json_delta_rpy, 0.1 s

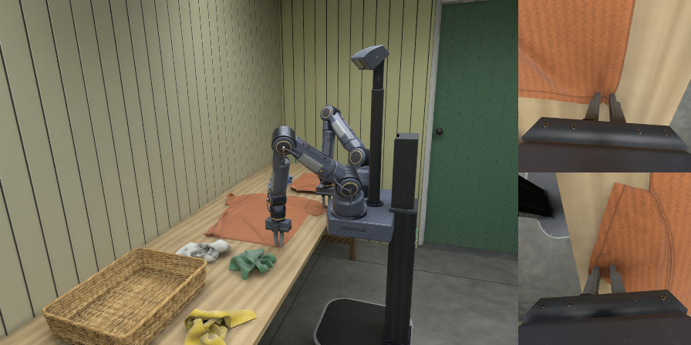R 261 -248 816, -1 0 -100, 100 1 -1, 18. L 354 267 815, 0 0 -100, -100 -1 0, 15. Base. Camera -236 1719 1612, 40 -87 -28, -91 -41 -5

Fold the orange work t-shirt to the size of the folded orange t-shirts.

{"right": {"position": {"x": 1.8, "y": -0.1, "z": -1.0}, "rotation": {"roll": 0.1, "pitch": -0.1, "yaw": 0.1}, "grip": 0.13}, "left": {"position": {"x": 1.7, "y": 0.0, "z": -0.4}, "rotation": {"roll": 0.1, "pitch": -0.1, "yaw": 0.0}, "grip": 0.11}}
